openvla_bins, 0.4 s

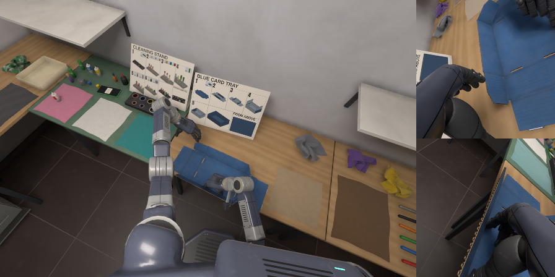R 26 261 988, -5 50 86, -90 -40 18, 55, tips 15 -1 126, 15 94 127, 6 44 73, -10 40 65, -21 39 59. L -111 -6 1031, -5 50 86, -97 -22 7, 96, tips 15 12 123, 21 -106 124, 4 -106 125, -12 -107 122, -27 -101 104. Base. Camera 1004, 5 -50 -86

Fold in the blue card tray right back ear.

124 142 119 128 124 123 74 128 135 128 129 121 128 128 128 126 128 128 126 128 128 127 128 128 128 128 128 128 255 128 128 128 128 128 128 128 128 128 128 128 128 128 128 128 128 128 128
